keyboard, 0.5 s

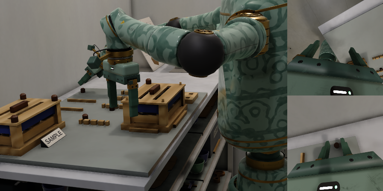R -292 432 1916, -70 67 24, 32 0 95, 35. L -68 320 1089, 0 100 0, -53 0 85, 96. Base. Camera 500, -1 26 97, 100 5 0

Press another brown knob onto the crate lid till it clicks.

R> a1 f26 j1
